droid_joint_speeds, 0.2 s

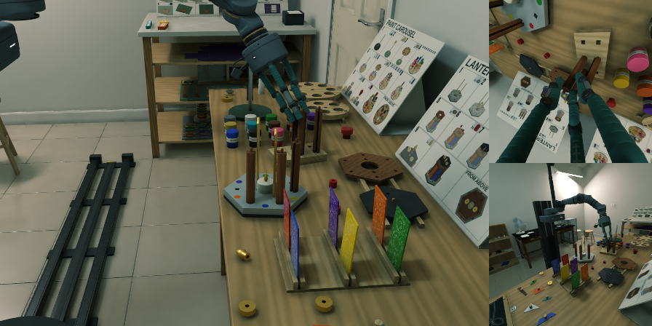R joints -28 13 77 51 -60 46 -14, 811 93 948, 46 -37 -81, -63 51 -59, 31. Torso joints 891. Base. Camera 564 -1033 1360, 9 90 -43, 100 -10 0

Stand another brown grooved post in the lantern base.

[0.00, 0.00, -0.01, 0.00, 0.00, 0.01, -0.01, 0.86, 0.000, 0.000, 0.000, 0.00]
